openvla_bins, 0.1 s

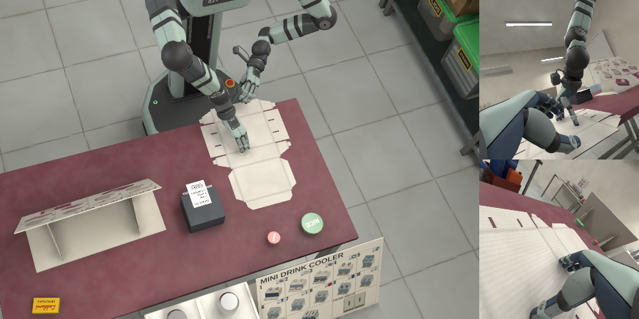R -3 -80 2121, 1 41 91, 58 74 -34, 81, tips 13 -10 103, 18 89 104, 3 89 105, -11 90 102. L -3 -229 2142, -57 80 19, -29 -42 86, 53, tips 13 -7 104, 18 -72 106, 3 -72 105, -10 -72 102. Base. Camera 1876, 11 -43 -90

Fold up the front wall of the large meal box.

128 128 129 130 128 128 255 128 128 128 128 128 128 128 128 128 128 128 128 129 133 136 129 127 128 167 128 128 128 128 128 128 128 128 128 128 128 128 128 128 128
